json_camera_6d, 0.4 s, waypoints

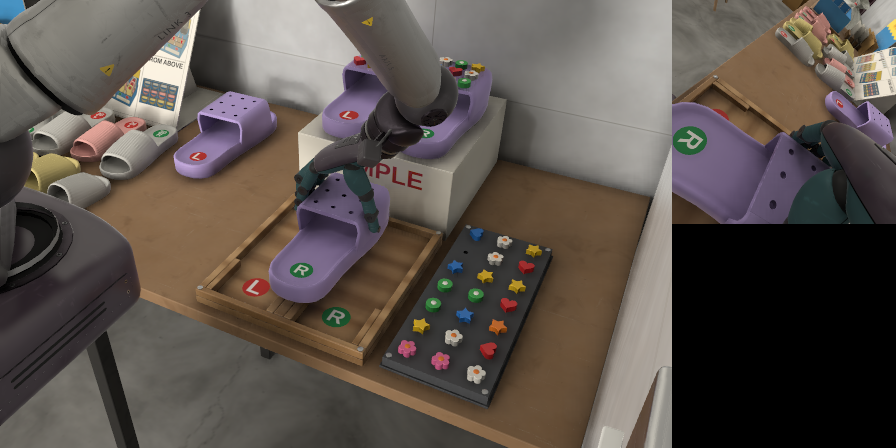R 2 -14 980, 0 80 59, -89 -27 37, 96, tips 15 -11 123, 21 107 123, 4 106 125, -12 105 122, -28 101 104. Base. Camera 656, 0 -80 -59
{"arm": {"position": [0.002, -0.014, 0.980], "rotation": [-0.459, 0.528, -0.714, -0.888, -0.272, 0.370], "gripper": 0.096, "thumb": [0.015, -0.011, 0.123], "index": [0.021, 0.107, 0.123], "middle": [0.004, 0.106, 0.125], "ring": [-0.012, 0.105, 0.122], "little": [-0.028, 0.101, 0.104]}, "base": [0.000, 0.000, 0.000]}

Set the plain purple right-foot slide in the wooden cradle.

{"arm": {"position": [0.048, 0.008, 0.966], "rotation": [-0.453, 0.530, -0.717, -0.891, -0.269, 0.365], "gripper": 0.088, "thumb": [0.014, 0.008, 0.126], "index": [0.021, 0.097, 0.126], "middle": [0.004, 0.100, 0.125], "ring": [-0.012, 0.102, 0.123], "little": [-0.028, 0.099, 0.105]}, "base": [0.000, 0.000, 0.000]}
